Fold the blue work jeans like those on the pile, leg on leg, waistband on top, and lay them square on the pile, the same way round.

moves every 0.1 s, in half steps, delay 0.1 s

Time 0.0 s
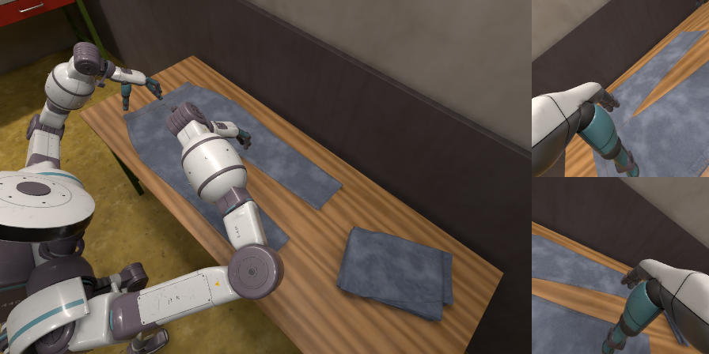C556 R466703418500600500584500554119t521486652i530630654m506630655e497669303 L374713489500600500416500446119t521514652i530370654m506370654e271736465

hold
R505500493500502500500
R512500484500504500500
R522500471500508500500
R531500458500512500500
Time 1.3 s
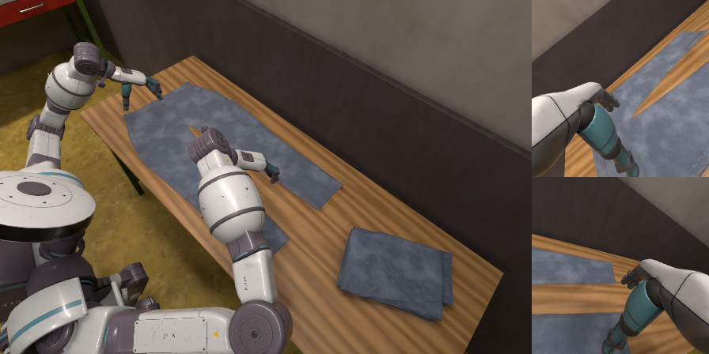C556 R493703383500600500598500521119t521486652i530630654m506630655e500668268 L374713489500600500416500446119t521514652i530370654m506370654e271737465

R562500419498524500500e496510426
R562502419498524500500e495512428
R562500419498524498500e493514432
R562500419500524498500e490512435
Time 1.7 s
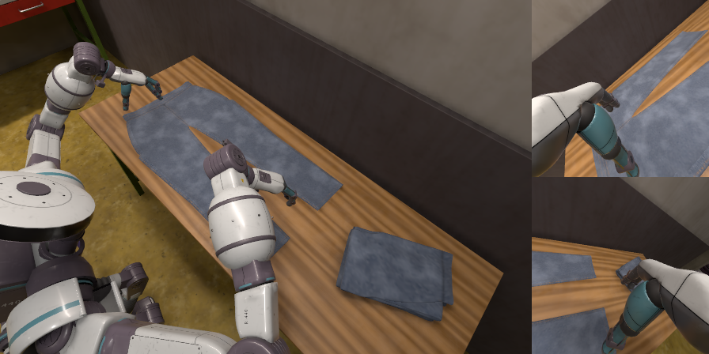C556 R505703367499600500600501505119t521486652i530630654m506630655e499670256 L374713489500600500416500446119t521514652i530370654m506370654e271736465

R562500419500524500500e488512437
R562500417498524500500e488516439
R562502417498524500500e487516443
R560502420498524498500e485512445
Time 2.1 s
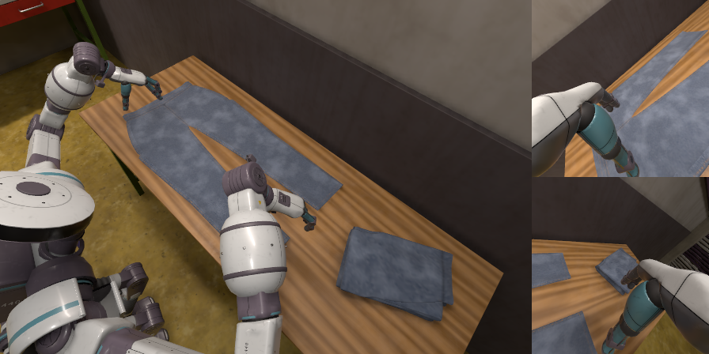C556 R520703347499600501599501484119t521486652i530630654m506630655e495674239 L374713489500600500416500446119t521514652i530370654m506370654e271737465

R560500420498524498500e485514449
R560498420498524498500e486516451
R558500422500522500500e484512456
R557500426500520500500e485512460
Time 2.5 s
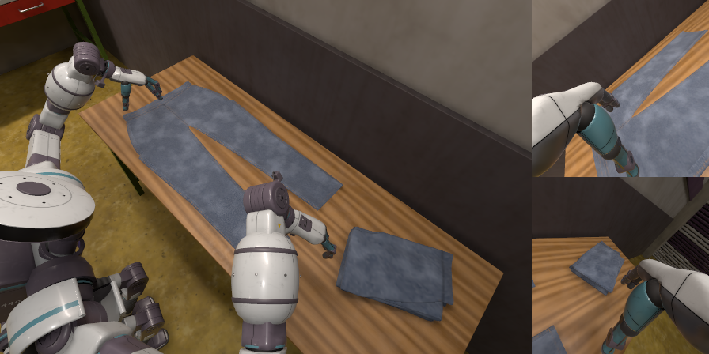C556 R533703330499600501594501467119t521486652i530630654m506630655e492677228 L374713489500600500416500446119t521514652i530370654m506370654e271736465

R550500435498518498500e488510469
R539502447498516498500e491510477
R531500460500512498500e492504483
R522500471500510500500
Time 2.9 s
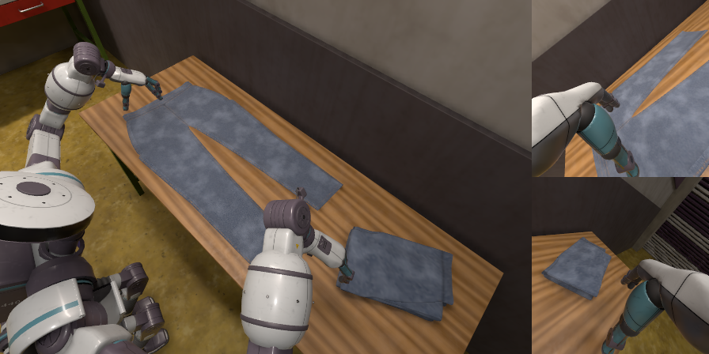C556 R542703318500600500590500456119t521486652i530630654m506630655e489679222 L374713489500600500416500446119t521514652i530370654m506370654e271736465

R514498482
R505500493
hold
hold
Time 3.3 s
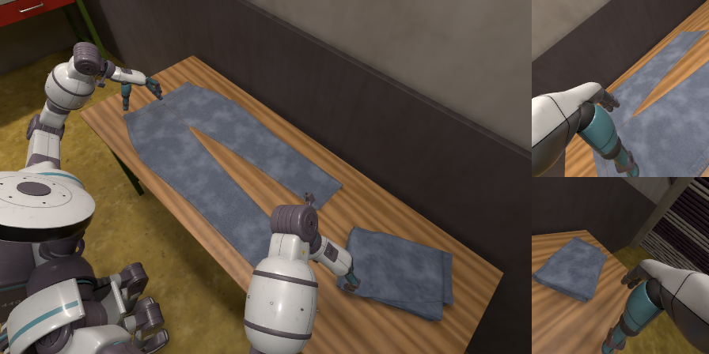C556 R544703315499600500589501454119t521486652i530630654m506630655e489680221 L374713489500600500416500446119t521514652i530370654m506370654e271736465

R504500512500498498500t500502501i500498501m500498500 L502500512t500498501i500502501m500502500
R511500525500494498500t500505501i500495501m500494500 L505500524500498500500t500495501i500505501m500506500
R517502538500492500500t500508501i500492501m500491500 L507502537t500492501i500508501m500509500
R520502548500488500500t500510501i500491500m500490500 L510502547500498500500t500490501i500509500m500510500
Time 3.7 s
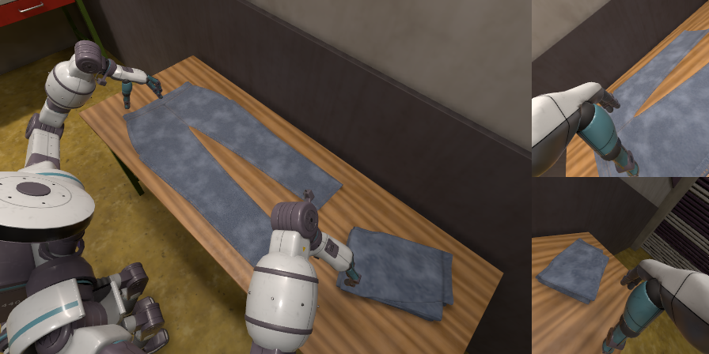C556 R546703320500600500590500457112t522492653i530624655m506625654e491679225 L374713493499600500416499445112t522508653i530376655m506376654e271734466

R524504559500484500500t500510500i500490500m500490500 L511504557500496500500t500490500i500510500m500510500
R529506569500482500500t500510500i500490500m500489500e518490548 L512504565t500490500i500510500m500511500
R532510579500480500500t500510500i500490500m500489500e519488554 L516508575502496498500t500490500i500510500m500511500
R535512586502478498500t500511500i500490500m500489500e519494556 L519510582502494498500t500489500i500510500m500511500
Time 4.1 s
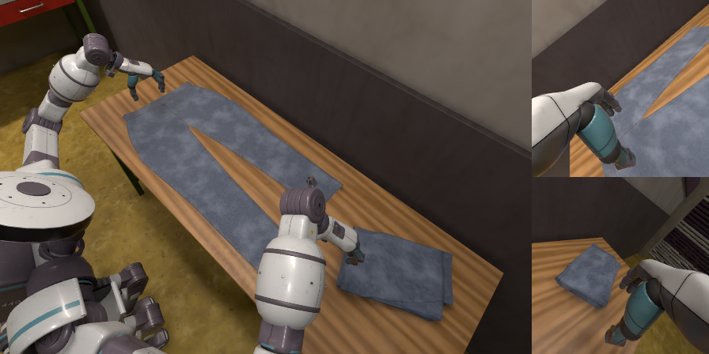C556 R551704332499600500595501468089t522503653i530612655m506613654e494678232 L377713505499600499417499444089t522497653i530388655m506387654e270730467

R536516588502476498500t500511500i500489500m500489500e520500560 L519512584502494498500t500489500i500511500m500511500
R536520588502474498500t500502500i500499500m500499500e518502558 L521514584502494498500t500498500i500501500m500501500
R536522588502474498500t500511499i500493499m500496499 L521516582502494500500t500489499i500507499m500504499
R533524586502476498500t499500500i500498500m500498500 L520518580502494498500t499500500i500502500m500502500
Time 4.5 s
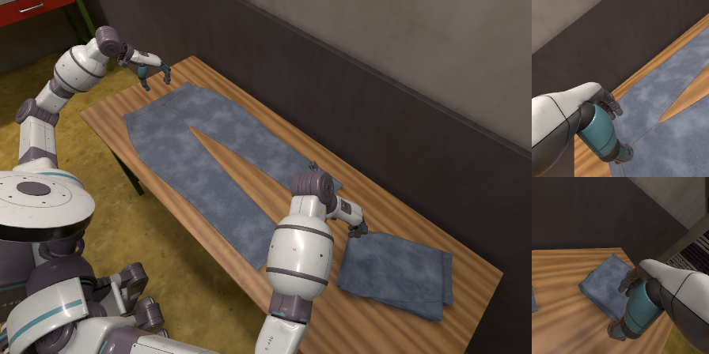C556 R559708351499600499599501486071t522513653i530603655m506604654e498677246 L381717523499600499420499440070t522487653i530397655m506397654e270720469

R531526585502476498500t500503500i500496500m500496500 L522520576502494498500t500497500i500503500m500504500
R529528583502474498500t500507500i500494500m500497500 L522524574504494498500t500493500i500506500m500503500
R529530581502474498500t500501500i500499500m500499500e509508553 L523524572504494498500t500499500i500501500m500501500
R527532581502476500500i500501500 L525526567502492498500
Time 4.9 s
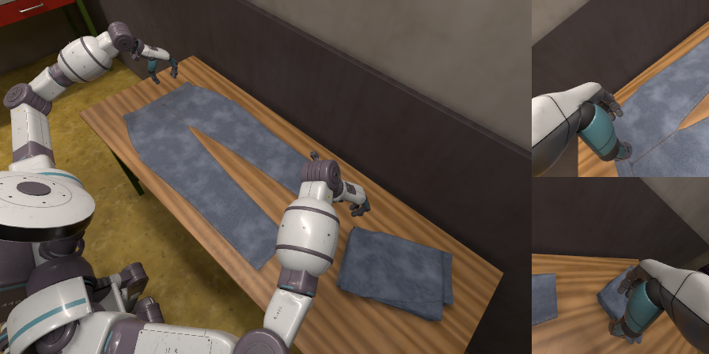C556 R566714370499600499600501505058t521520653i530596655m506599654e502680260 L386721540499600499422499437058t522480653i530403655m506401654e271703471

R524534580502476500500 L525526565502492498500
R524538578504474498500 L524532563502494498500
R524538576504474498500 L526532561502494498500
R522538574502476498500 L528532559502494498500
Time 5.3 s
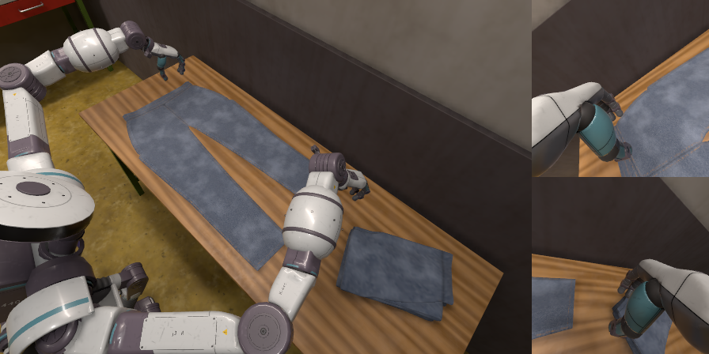C556 R572722389499600499597501526062t521517653i530599655m506599654e504684276 L391728556499600499426498433061t521483653i530401655m506401654e280678472

R520538574502476498500e501520558 L528534557502494498500
R517540572502476498500e499516559 L527536555502494498500
R517540570502476498500 L529538551502494498500
R515542571502476500500 L530536547504496498500
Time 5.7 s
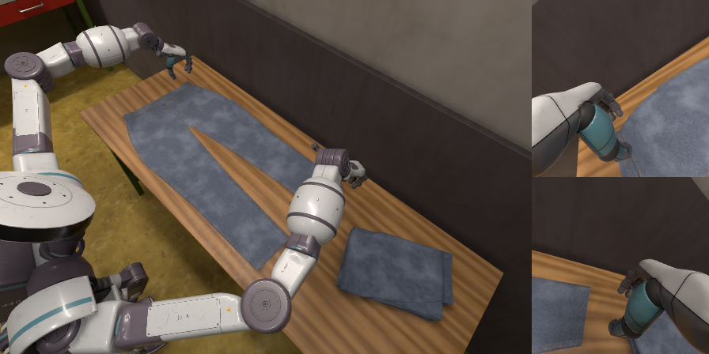C556 R575729403500600499591501541062t521517653i530599655m506599654e504687287 L396735566499600499429499430062t521483653i530401655m506401654e290673475

R513552567502476500500 L530540545502496498500
R512558565504478498500 L530542545502496498500
R512564563502478498500 L529548541
R510568559502478500500 L529554535
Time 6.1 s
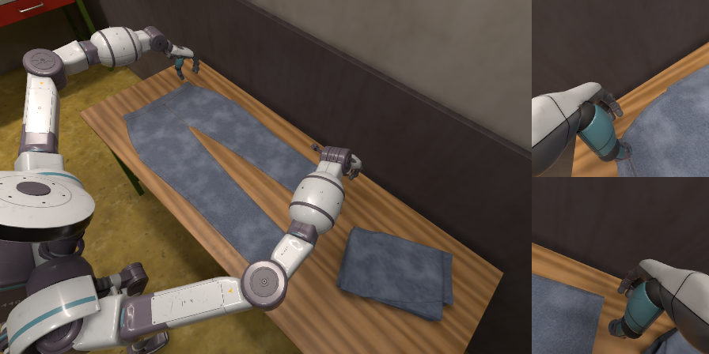C556 R579742420499600499581501558062t521517653i530599655m506599654e501697305 L403744577500600500430500428062t521483653i530401655m506401654e306671479

R507566554502480500500e485534556 L526558531
R506560546502484498500 L523554525
R505550536502486498500 L519546520
R502542528502488498500 L514538516
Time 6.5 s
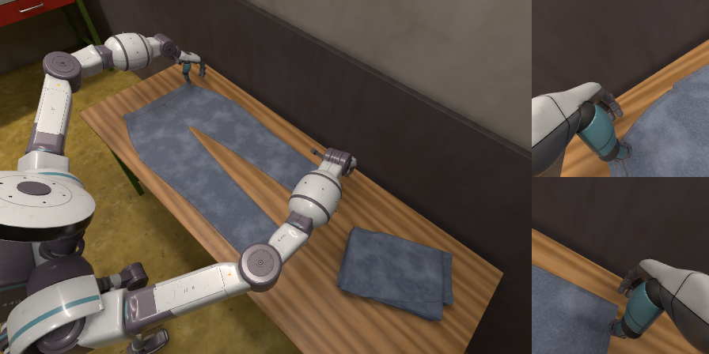C556 R580755430499600500573501569062t521517653i530599655m506599654e498704317 L408756583500600500431500428062t521483653i530401655m506401654e317676482

R501532522502492498500 L511528511
R502522518500494500500 L507520507
R501512508 L504510503
hold
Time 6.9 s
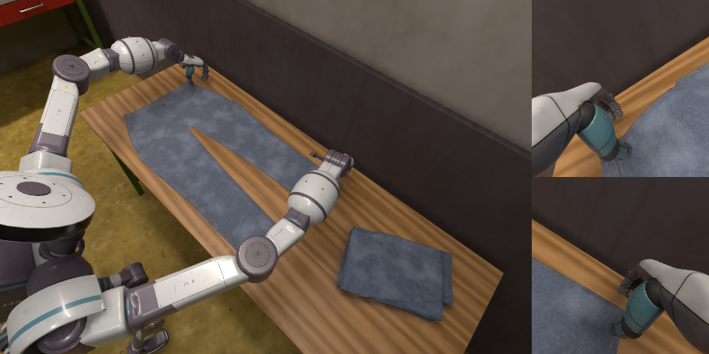C556 R580760434499600500569501572062t521517653i530599655m506599654e496707322 L410760585500600500431500428062t521483653i530401655m506401654e320679482

hold
hold
R500510500 L500510500
R500520502 L498522500
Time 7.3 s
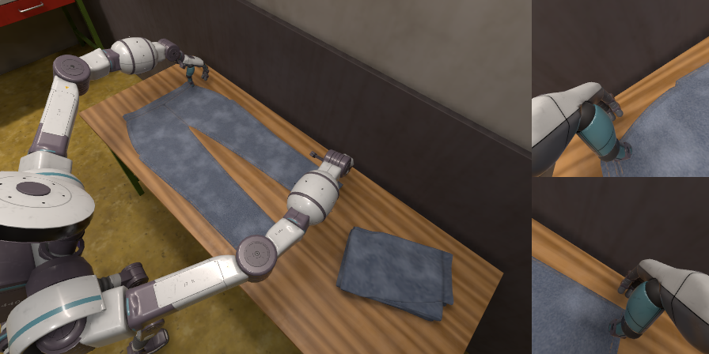C556 R580761434500600500569500572062t521517653i530599655m506599654e496707322 L410760585500600500431500428062t521483653i530401655m506401654e320679483

R502528504 L498528500
R502528504 L500528500
R502526502 L500526498
R502522500 L500522498
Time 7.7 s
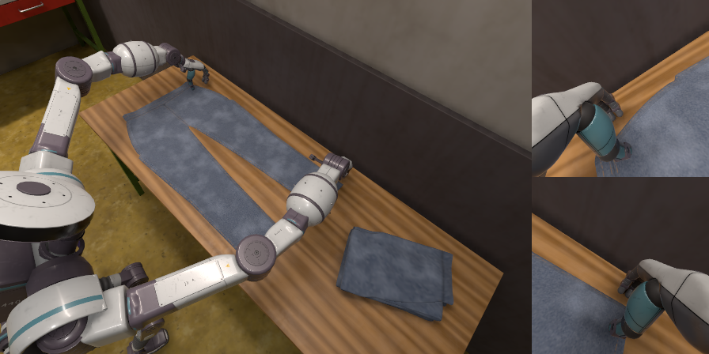C556 R581767434500600500569500572062t521517653i530599655m506599654e495711324 L410767585500600500431500428062t521483653i530401655m506401654e321682483

R500512500 L500512500
R500504500
hold
hold
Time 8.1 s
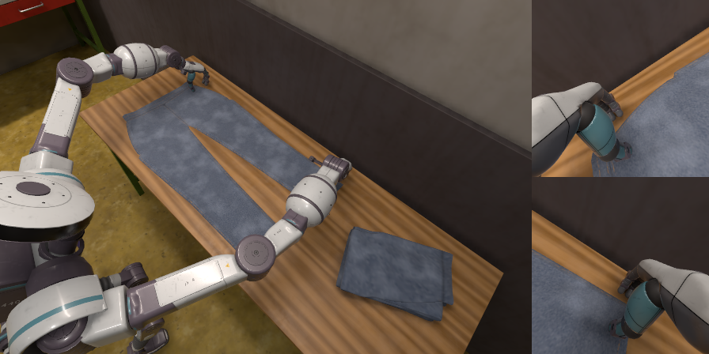C556 R581768434499600500569501572062t521517653i530599655m506599654e495711324 L410769585500600500431500428062t521483653i530401655m506401654e321682483

L500504500
Rt501499500 L500506500
hold
hold
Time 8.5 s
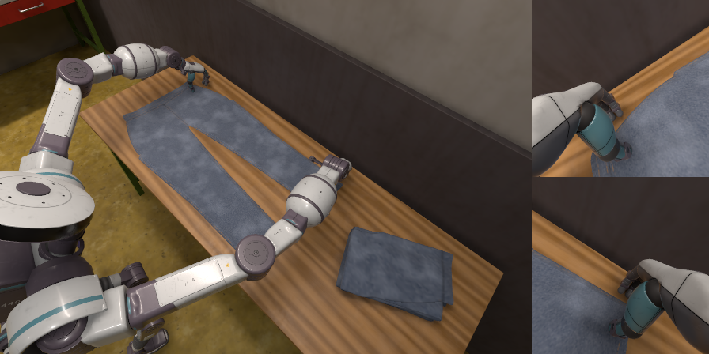C556 R581768434499600500569501572062t521517653i530599655m506599654e495711324 L410769585500600500431500428062t521483653i530401655m506401654e321682483

hold
L500504500
L500506500
L500506500
hold
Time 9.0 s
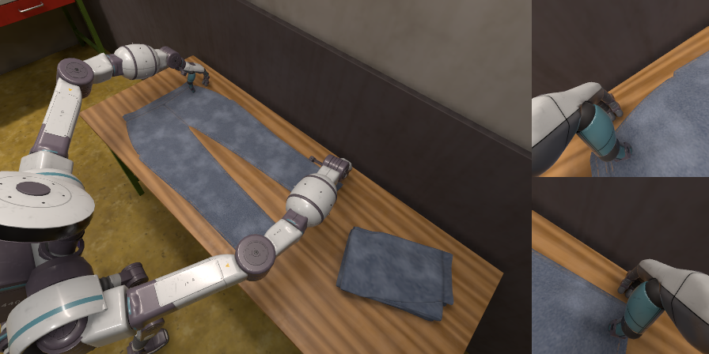C556 R581768434499600500569501572062t521517653i530599655m506599654e495711324 L410770584500600500431500428061t521483653i530401655m506401654e321683483

hold
R498506498t500503500i500497500m500497500 L500506498t500497500i500503500m500503500
R498508496t500505500i500495500m500495500 L498508496t500496500i500505500m500505500
R498508496i500495500 L496508497t501496500i500505500
R498508496t500504500i500495500m500495500 L496508497t501496500i500505500m500505500
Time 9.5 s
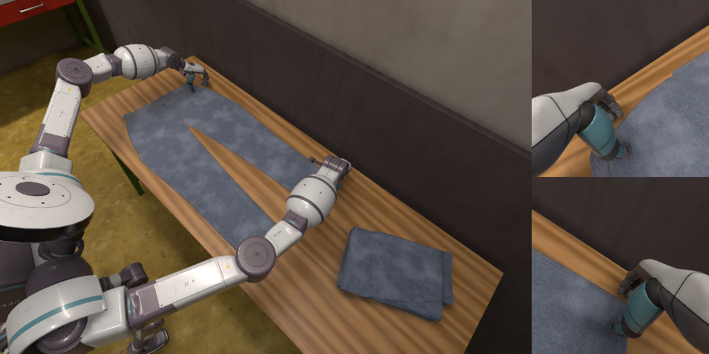C556 R580768434499600500569501572054t521521653i530595655m506595654e495711323 L409770584500600500431500428054t521479653i530406655m506405654e320683483

R498508496t500504500i500495500m500496500 L496508497t501496500i500505500m500504500
R498508496i500495500m500495500 L496508497i500505500m500504500
R496508497t500503500i500495500m500496500 L496508497t501497500i500505500m500504500
R498508496t500503500i500495500m500496500 L496508497t501497500i500505500m500504500
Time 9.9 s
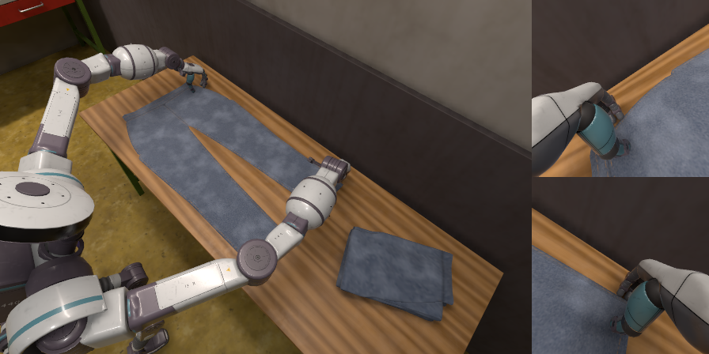C556 R579768433499600500569501572044t521525653i530588655m506590654e496712320 L408770583500600500430500428044t521475653i530412655m506410654e319682483

R498508496t500503500i500495500m500496500 L496508497t501497500i500505500m500504500
R498508496i500495500m500496500 L496508497t500497500i500505500m500504500
R497508494t501503501i500495500m500496500e506496481 L496508497t500497501i500505500m500504501
R495508495i500495500m500496500 L496508497i500505500m500504500
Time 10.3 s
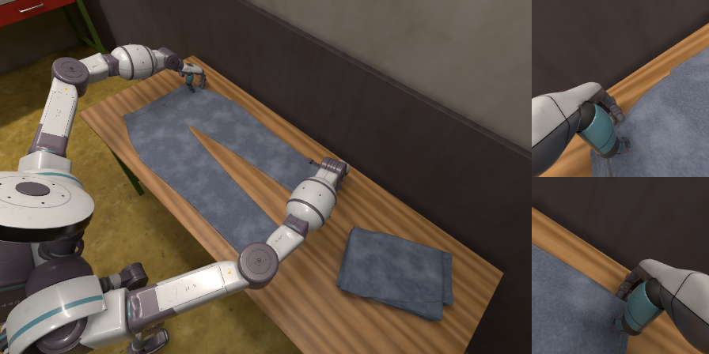C556 R578768432500600500569501572033t521530653i530582655m506585654e497711318 L407770582500600500431500428033t521470653i530418655m506415654e317682483

R496508497t500502501i500495500m500496500 L496508497t500497501i500506500m500505500
R498510496t500503500i500494500m500496500 L496508497t500496500i500506500m500506500
R498510496t500503500i500494500m500496500 L495508495t501496500i500506500
R495510495t500503500i500494500m500496500 L495508495t501496500i500506500m500505500
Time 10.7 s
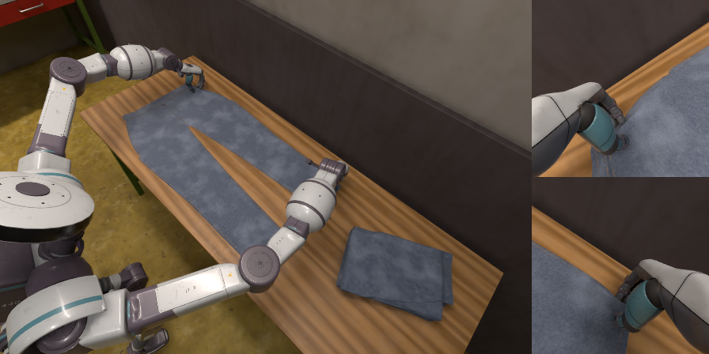C556 R577768431500600500569500572023t521535653i530576655m506580654e498711316 L407770581500600500431500428021t521465653i530424655m506422655e316681483

R495510495t500503500i500494499m500496500 L496508497t501497501i500507500m500505500
R498508496t500502500i500494499m500496500 L494508497t501497501i500507500m500505500
R498508496t500502501i500494500m500496500 Lt500496500i500508499m500505500
Rt500502501m500495500 L496510499t500495500i500509499m500506500
